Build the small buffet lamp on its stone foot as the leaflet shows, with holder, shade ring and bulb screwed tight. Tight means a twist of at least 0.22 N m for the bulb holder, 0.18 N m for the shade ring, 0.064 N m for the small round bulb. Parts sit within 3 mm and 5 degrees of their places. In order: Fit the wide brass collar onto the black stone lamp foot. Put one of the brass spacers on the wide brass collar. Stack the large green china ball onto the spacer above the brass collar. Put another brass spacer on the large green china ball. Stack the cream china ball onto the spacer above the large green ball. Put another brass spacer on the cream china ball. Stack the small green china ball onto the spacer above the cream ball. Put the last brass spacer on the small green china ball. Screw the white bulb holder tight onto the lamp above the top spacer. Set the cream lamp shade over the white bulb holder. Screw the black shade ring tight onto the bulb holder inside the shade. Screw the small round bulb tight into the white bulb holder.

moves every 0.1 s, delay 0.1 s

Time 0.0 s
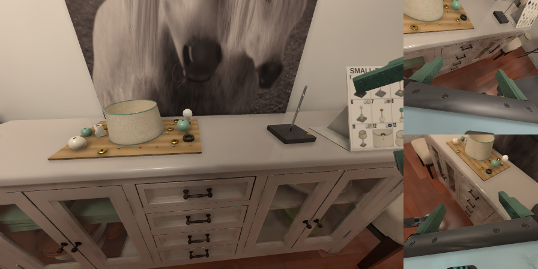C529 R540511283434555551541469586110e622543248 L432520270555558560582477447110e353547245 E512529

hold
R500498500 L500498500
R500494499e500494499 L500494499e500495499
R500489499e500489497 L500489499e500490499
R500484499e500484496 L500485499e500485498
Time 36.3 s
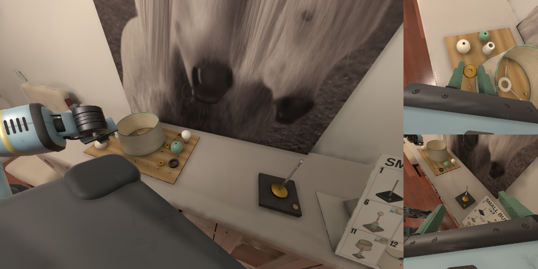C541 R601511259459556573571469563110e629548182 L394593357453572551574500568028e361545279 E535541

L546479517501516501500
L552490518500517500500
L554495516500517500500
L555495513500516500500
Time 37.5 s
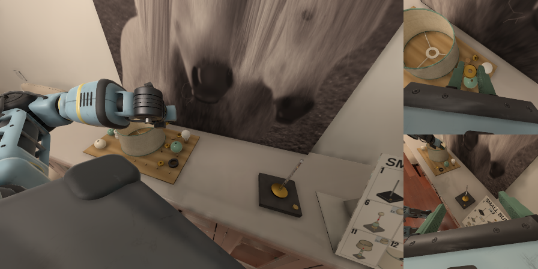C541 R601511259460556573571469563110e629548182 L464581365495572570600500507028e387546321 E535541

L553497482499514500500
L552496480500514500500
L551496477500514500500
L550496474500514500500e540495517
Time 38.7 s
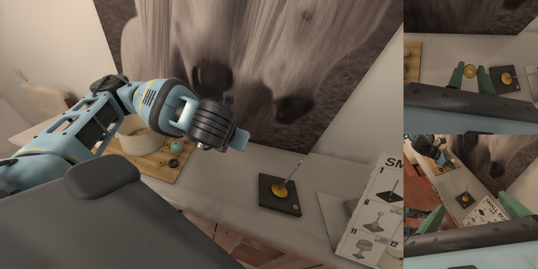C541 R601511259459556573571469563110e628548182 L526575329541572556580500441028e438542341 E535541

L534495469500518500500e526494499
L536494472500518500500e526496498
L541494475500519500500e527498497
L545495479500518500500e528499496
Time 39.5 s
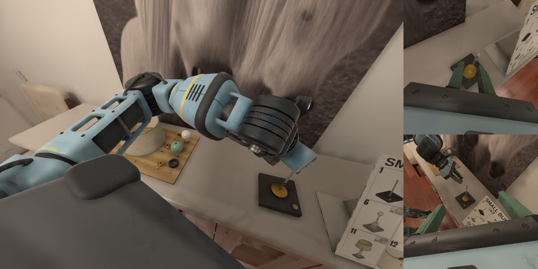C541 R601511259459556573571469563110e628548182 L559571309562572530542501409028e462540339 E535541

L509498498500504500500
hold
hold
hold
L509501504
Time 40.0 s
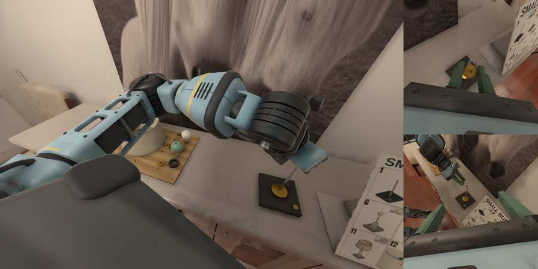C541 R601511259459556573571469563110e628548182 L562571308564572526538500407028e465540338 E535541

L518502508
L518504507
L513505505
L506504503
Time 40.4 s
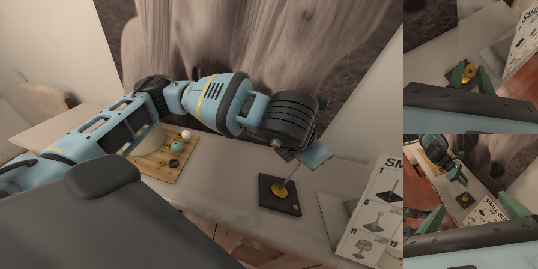C541 R601511259459556573571470563110e628548182 L568572310564572526538500408028e468541337 E535541

hold
L500500500
hold
hold
L501501500
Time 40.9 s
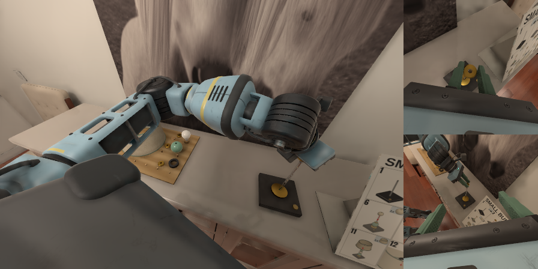C541 R601511259459556573571469563110e628548182 L570573311564572526538500408028e469542337 E535541

L501502500
L501504500
L501505500
L500505500e500499500
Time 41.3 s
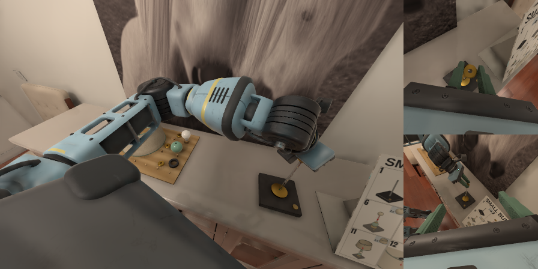C541 R601511259459556573571469563110e628548182 L570574311564572526538500408028e469542337 E535541

L499504500
L499504500
L500506500
L501506501
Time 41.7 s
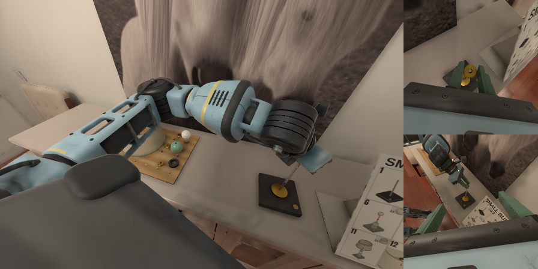C541 R601511259459556573571469563110e628548182 L570576311564572526538500408028e469542337 E535541

L501505500
L500503500
hold
hold
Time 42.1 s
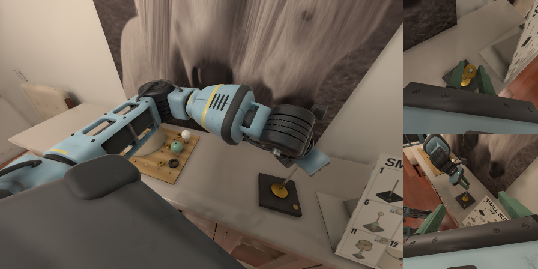C541 R601511259459556573571469563110e628548182 L570578311564572526538500408028e469544337 E535541

hold
L500511500
L500524500
L500535500
L500540501e499522499
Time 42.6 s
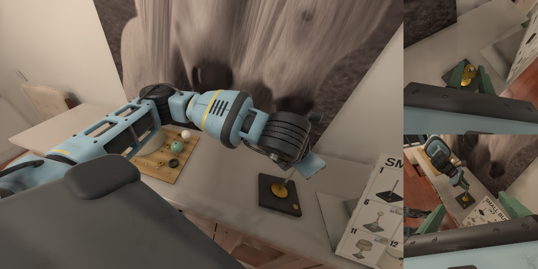C541 R601511259459556573571469563110e628548182 L570583311564572526538500408028e469547337 E535541

L500543501e499523499
L500543501e499524498
L500542501e499524497
L500537501e499521496
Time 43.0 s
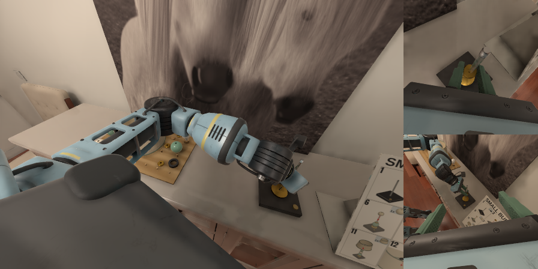C541 R601511259459556573571470563110e628548182 L570601311564572526538500408027e469557336 E535541

L500529501e499517497
L500521501e499513497
L500513501e500508498
L500507501e500504499
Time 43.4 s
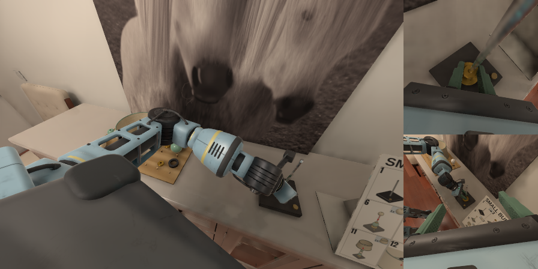C541 R601511259459556573571470563110e628548182 L570614311564572526538500407027e468565335 E535541

Le500502500
hold
hold
L500500501500499500515
hold
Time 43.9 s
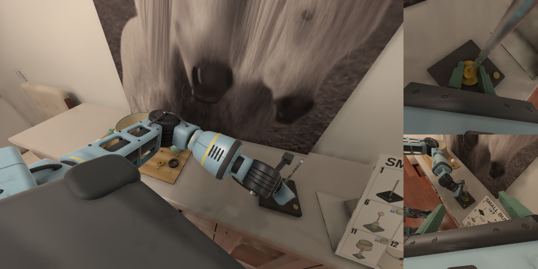C541 R601511259459556573571469563110e628548182 L570615311564572526538500407027e468566335 E535541

hold
hold
hold
hold
L493492497
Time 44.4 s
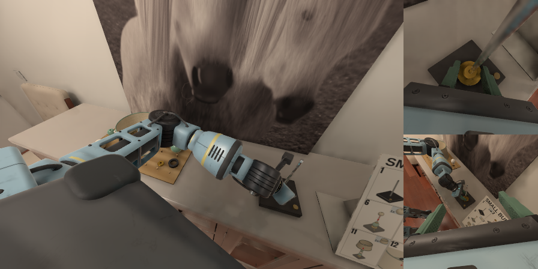C541 R601511259459556573571469563110e628548182 L570615311564572527539500408042e468566335 E535541

L484483495500500500503
L472476498500497500500
L462477505500493500505e474487509
L455485516500488500500e467490509
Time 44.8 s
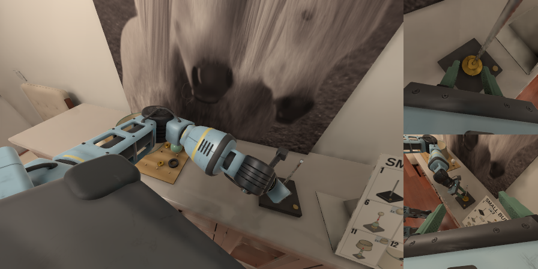C541 R601511259459556573571469563110e628548182 L561608310563572529542500409048e463563337 E535541

L453493525500485500504e463495507
L452497530500483500500e461498505
L453497533500482500504e461498503
L454498534500482500500e461497501
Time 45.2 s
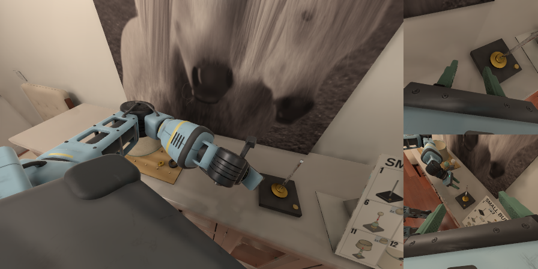C541 R601511259459556573571469563110e628548182 L541605321555572542561500421056e448560340 E535541

L455498534500482500504e462496499
L456498535500482500500e461495498
L456498536500483500503e462495495
L456498535500483500500e462495494
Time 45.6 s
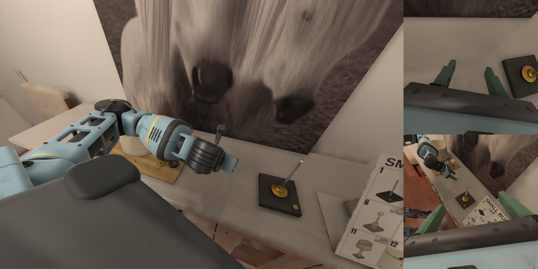C541 R601511259459556573571469563110e628548182 L521604336542572555580499440063e430559340 E535541

L455498534500483500504e462493492
L454498532500483501500
L452497531500483501503
L451498529500483500500
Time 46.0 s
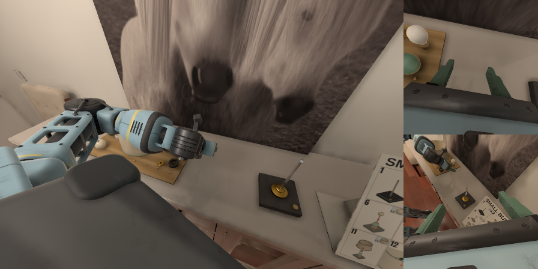C541 R601511259459556573571469563110e628548182 L501602351526572564593500462070e414556336 E535541

L451498526500484500504
L448498521500484500500
L449499517500484500500
L458506512500487500500
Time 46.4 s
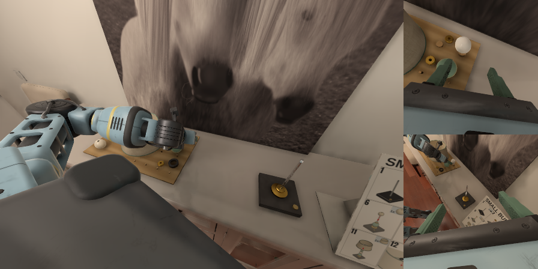C541 R601511259459556573571469563110e628548182 L478601361510572569599500486074e398554328 E535541

L469514510500491500500
L483517508500495500500
L494515506e500501499
L499509503e502499501
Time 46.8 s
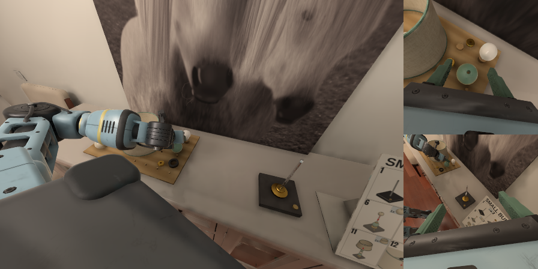C541 R601511259459556573571469563110e629548182 L467607365502572569600499497074e390553323 E535541

hold
hold
hold
L500508499
L501516499
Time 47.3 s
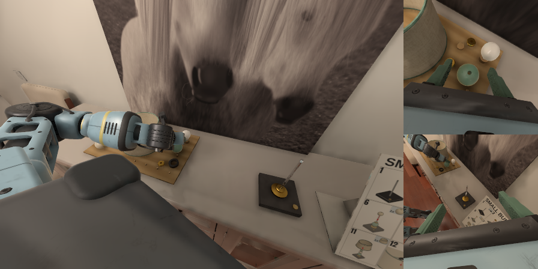C541 R601511259459556573571469563110e628548182 L467609365502572569600500497074e390553323 E535541

L501520499
L500520500
L500517500
L500512500
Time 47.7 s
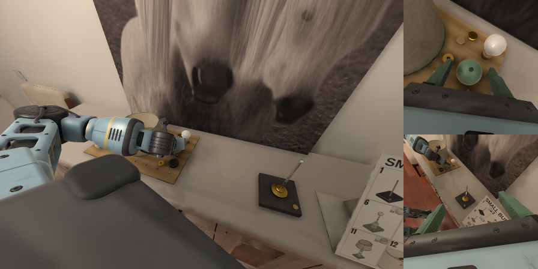C541 R601511259459556573571469563110e628548182 L467616365502572569600500497074e392556324 E535541

L500506500
hold
hold
L500500500500499501460
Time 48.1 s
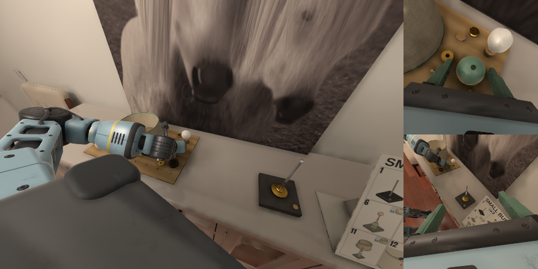C541 R601511259459556573571469563110e628548182 L467620365502572569600500497074e392557324 E535541

L500500500500499501460
L500500500500500500460
L500500500500500500460
L500500500500500500490
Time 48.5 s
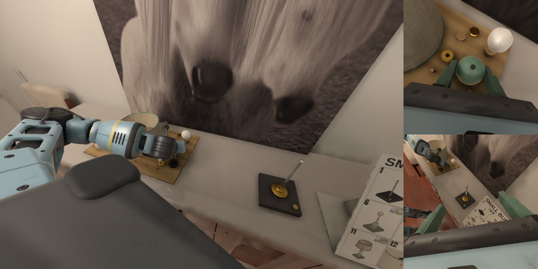C541 R601511259459556573571469563110e628548182 L467620365501572569600500498054e393557324 E535541

L500500500500500500490
L500500500500500500490
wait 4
L500488500
L502475500500501500500
L510464498500503500500
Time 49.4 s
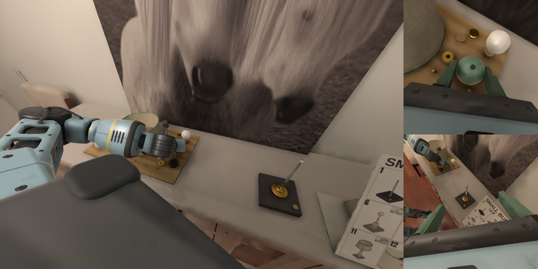C541 R601511259459556573571469563110e628548181 L467616365501572569600500498054e393556324 E535541

L520459495500506500500
L533464491501510500500e513492511
L544474485501514500500e523494516
L549480481500516500500
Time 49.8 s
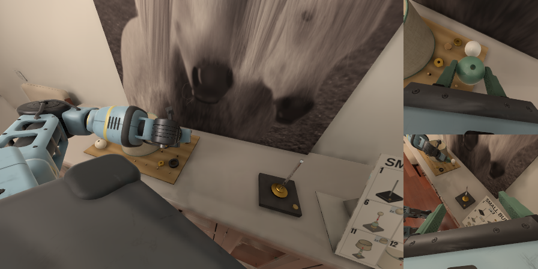C541 R601511259459556573571469563110e629548182 L478601362510572569599500486054e395553327 E535541

L549482478500516500500
L548482476500516500500
L547483474500515500500e534496516
L545482472500515500500e535493514
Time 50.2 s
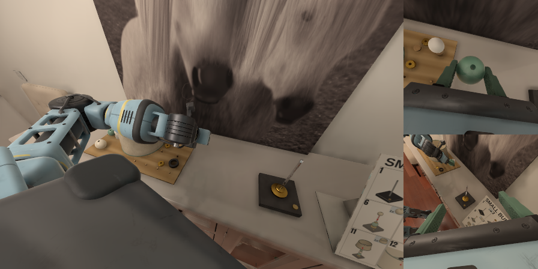C541 R601511259460556573571469563110e629548182 L500593353526572565593500463054e408553334 E535541

L544482470500516500500e534494512
L543482467500516500500e536493510
L541483465500516500500e537493508
L540481464500516499500e536491506
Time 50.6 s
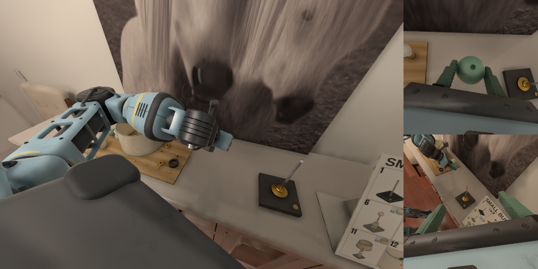C541 R601511259459556573571470563110e629548182 L519585339540572557581501442054e424549339 E535541

L538482463500517500500e536491504
L537481463500517500500e536490502
L537480463500517500500e536489500
L538481463500517500500e537489498
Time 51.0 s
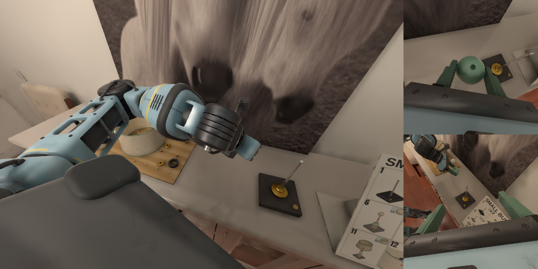C541 R601511259459556573571469563110e628548182 L535577323553572545564500423054e441545341 E535541

L538482465500516499500e535489496
L534484471500514499500
L530486477500512500500
L522490484500509500500
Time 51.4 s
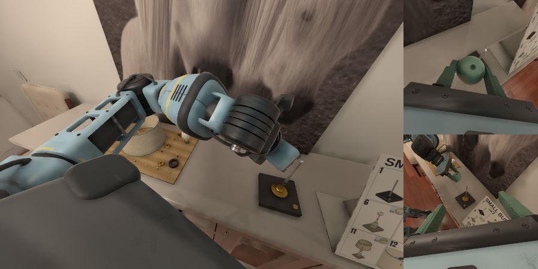C541 R601511259459556573571469563110e628548182 L551570309562572532545500411054e456541340 E535541

L514493490500506500500
L507496495
L502498499500501499500
hold
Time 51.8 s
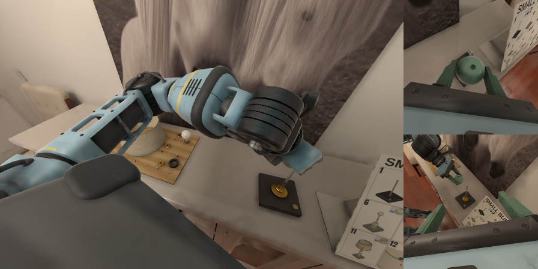C541 R601511259459556573571469563110e628548182 L557568305564572527538500408054e462539339 E535541

hold
L509500504
L519500508
L525501510
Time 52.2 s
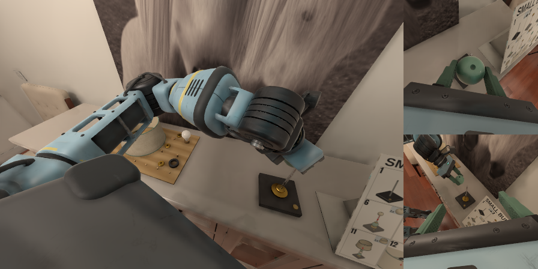C541 R601511259460556573571469563110e629548182 L560568307564572527538500408054e463540339 E535541

L524501510
L519502508e510499497
L513504506
hold
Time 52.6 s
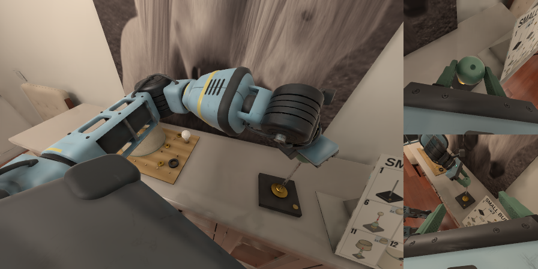C541 R601511259459556573571470563110e628548182 L569569310564572527538500408054e468540337 E535541

hold
L500499500
hold
L500500500
L500501500
L500502500
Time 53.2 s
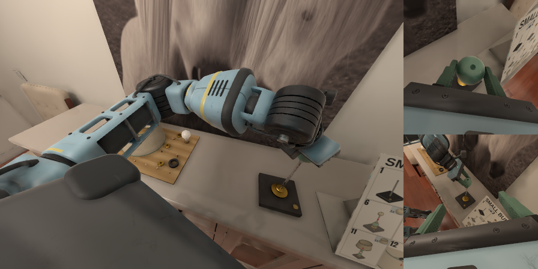C541 R601511259459556573571469563110e628548182 L570569311564572527538500408054e469540337 E535541

L501503500
L501504500
L500505500
L499505500
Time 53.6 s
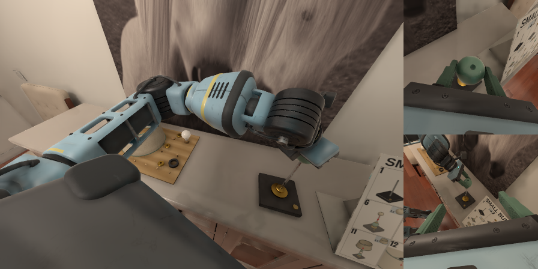C541 R601511259459556573571469563110e628548182 L570571311564572527538500408054e470541336 E535541

L499505500
L500505500
L500505500
L500504500
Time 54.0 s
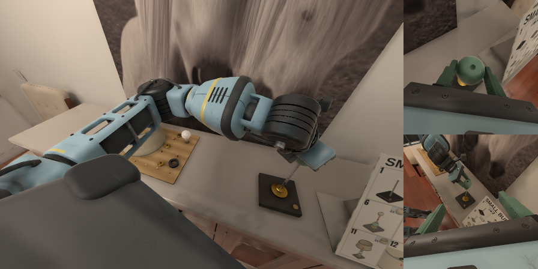C541 R601511259459556573571469563110e628548182 L570573311564572527538500408054e469543337 E535541

L500502500
hold
L500500500
hold
L500502500
L500510500
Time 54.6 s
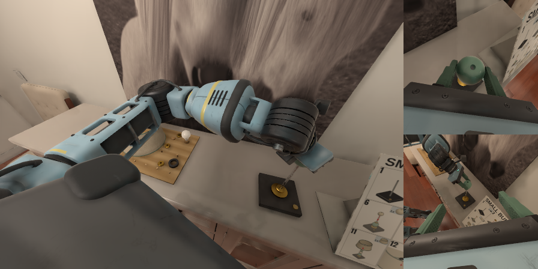C541 R601511259459556573571469563110e628548182 L570574311564572527538500408054e469544337 E535541

L500521500
L500532500
L500538500e499519500
L500541500
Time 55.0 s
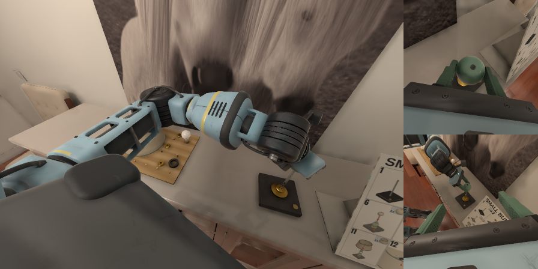C541 R601511259459556573571469563110e628548182 L570583311564572527538500408054e469549337 E535541

L500540500
L500538501
L500535501
L500528501e500513497
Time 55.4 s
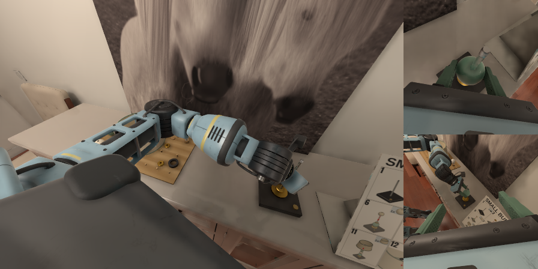C541 R601511259459556573571469563110e628548182 L570600311565572527538500408054e468559336 E535541

L500519500
L500510500
L500507501
hold
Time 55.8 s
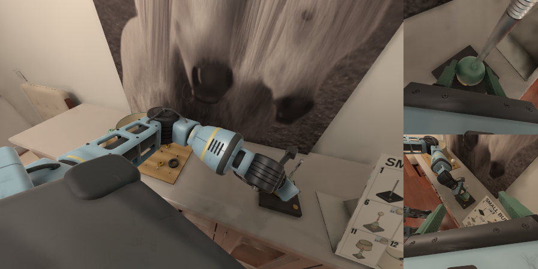C541 R601511259459556573571469563110e628548182 L570609311564572527538500408054e468563335 E535541

hold
hold
L500500500500499500516
hold
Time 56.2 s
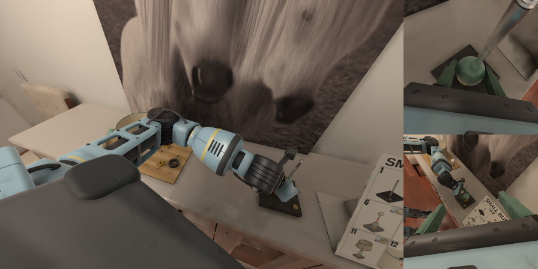C541 R601511259459556573571469563110e628548182 L570610311564572527538500408054e468564335 E535541

L500500500
hold
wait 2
L492491497
L484482494
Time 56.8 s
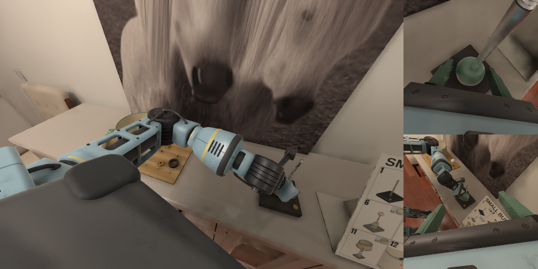C541 R601511259459556573571469563110e628548182 L570610311564572527539500408070e468564335 E535541

L476473494
L467469497500499501500
L459476505499498502500e468482510
L453488513499496502500e457487509
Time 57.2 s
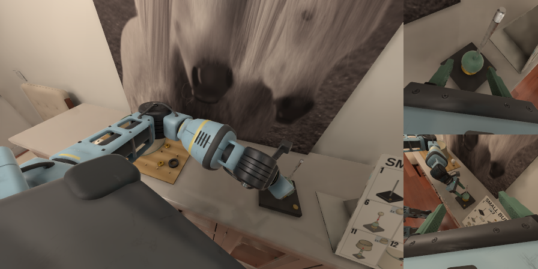C541 R601511259459556573571469563110e628548182 L560599309564572528539500408070e461559338 E535541

L450495520499495502500e450492507
L451499524499495502500e446494503
L455501529498495502500e444495499
L457500533499495502500e442493496
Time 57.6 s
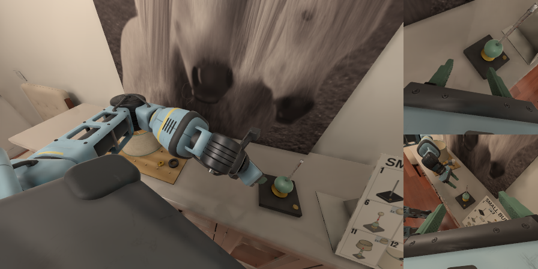C541 R601511259459556572571470563110e629548182 L539596316560574530545500411070e441555341 E535541

L458502535499496502500e445493491
L459500535499496502500e447493487
L459499534499496502500e449493484
L457501532499496502500e450494480
